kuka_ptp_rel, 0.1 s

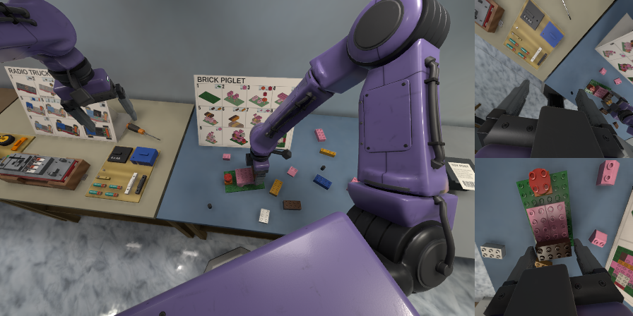R joints 132 20 12 122 -58 -29 -11, 400 -226 62, 0 0 -100, 96 -27 0, 76. L joints 148 -3 14 79 18 -82 38, 561 145 340, 0 0 -100, 0 -100 0, 94. Torso joints 773. Base. Camera 115 -27 695, 50 -21 -84, -38 -92 0

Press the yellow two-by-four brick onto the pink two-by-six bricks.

R: PTP_REL {A1 1.19, A2 0.64, A3 0.32, A4 0.51, A5 1.05, A6 -1.21, A7 -0.41}
